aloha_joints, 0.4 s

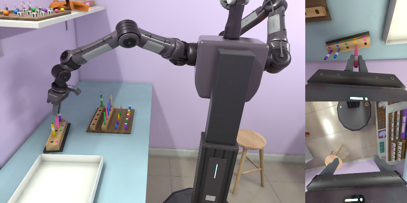R joints 144 2 -133 118 -32 33 -158, 375 -4 243, 0 0 -100, 0 100 0, 110. L joints 58 137 -116 67 -35 32 126, -145 790 185, 1 24 -97, -100 3 -1, 13. Torso joints 770. Base. Camera -1087 207 730, 90 11 -42, 14 -99 5
[1.007, 2.392, -2.030, 1.175, -0.615, 0.559, 2.200, 0.12, 2.519, 0.026, -2.313, 2.051, -0.557, 0.577, -2.753, 1.00, 0.770, 0.000, 0.000, 0.000]

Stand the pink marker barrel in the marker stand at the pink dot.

[1.179, 2.306, -2.203, 0.944, -0.617, 0.589, 2.241, 0.08, 2.518, 0.027, -2.314, 2.051, -0.557, 0.577, -2.754, 1.00, 0.770, 0.000, 0.000, 0.000]
